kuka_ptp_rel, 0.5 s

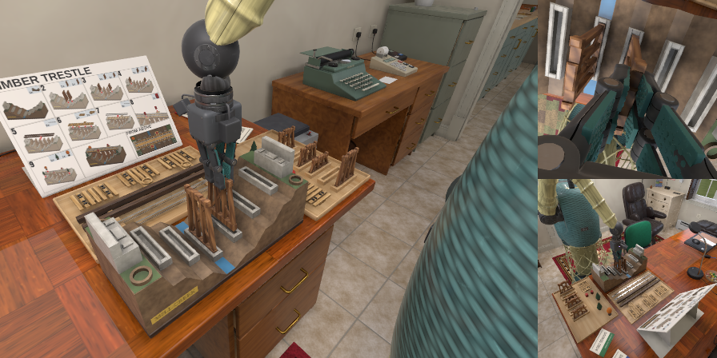R joints 147 -11 36 115 -22 -34 45, 558 109 180, 0 0 -100, 18 -98 0, 9. Torso joints 587. Base. Camera 111 330 525, 64 -50 -58, -59 -81 4

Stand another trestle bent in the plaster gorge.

PTP_REL {A1 -0.87, A2 -0.68, A3 -0.54, A4 -0.06, A5 -0.14, A6 1.07, A7 0.06}
GRIP(5.1)
